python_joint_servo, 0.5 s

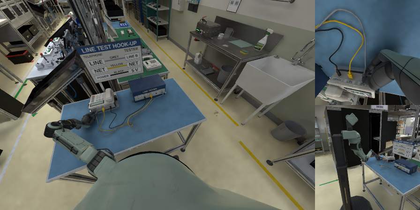R joints -51 38 64 -47 -87 -103, 661 368 53, 88 -47 -7, -3 9 -100, 0, tips 22 43 148, 23 69 150, 8 54 76, -13 52 67. Torso joints 620. Base. Head -12 50. Camera 103 -15 716, 63 -13 -77, -20 -98 0
arm.servo_j([-0.886, 0.665, 1.112, -0.827, -1.525, -1.795])
arm.gripper.move(0.000)
arm.move_thumb(0.022, 0.043, 0.148)
arm.move_index(0.023, 0.069, 0.150)
arm.move_middle(0.008, 0.054, 0.076)
arm.move_ring(-0.013, 0.052, 0.067)
torso.move(0.620)
base.move(0.000, 0.000, 0.000)
head.move(-0.201, 0.878)

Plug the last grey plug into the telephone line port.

arm.servo_j([-0.876, 0.678, 1.089, -0.825, -1.508, -1.795])
arm.move_thumb(0.025, 0.071, 0.136)
arm.move_index(0.027, 0.040, 0.137)
